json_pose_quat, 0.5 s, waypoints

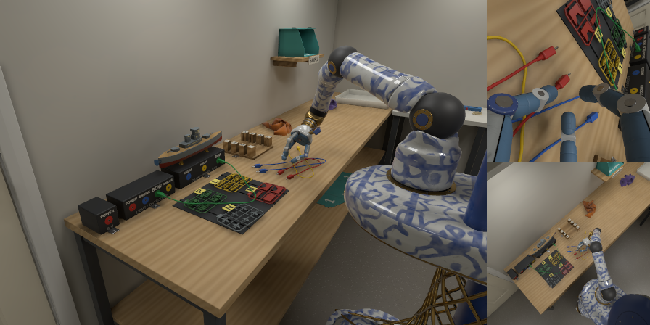R 507 -162 54, 12 81 -57, 91 14 40, 30, tips 0 -23 147, 19 11 146, -20 11 146. Base. Camera 51 842 514, 50 -76 -41, -84 -55 0
{"arm": {"position": [0.507, -0.162, 0.054], "rotation": [0.205, -0.505, -0.727, -0.417], "gripper": 0.030, "thumb": [0.000, -0.023, 0.147], "index": [0.019, 0.011, 0.146], "middle": [-0.020, 0.011, 0.146]}, "base": [0.000, 0.000, 0.000]}

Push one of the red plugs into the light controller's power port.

{"arm": {"position": [0.509, -0.124, 0.034], "rotation": [0.196, -0.519, -0.720, -0.416], "index": [0.020, 0.011, 0.146]}}
